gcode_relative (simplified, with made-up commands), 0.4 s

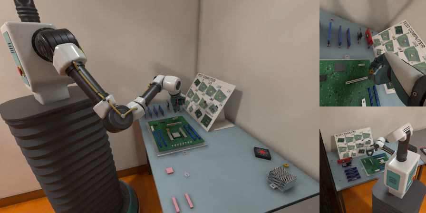R 482 -354 123, 3 1 -100, 95 31 3, 9, tips 15 35 125, 23 59 125, 6 59 125, -10 43 56, -22 42 51. Base. Camera -183 -826 510, 68 61 -41, 65 -76 -6

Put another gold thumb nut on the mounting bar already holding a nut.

G91 G1 X-1.9 Y0.2 Z1.1 A0.0 B-0.2 C0.0 S0.0
M100 (base) -39.0 -12.6 -8.0
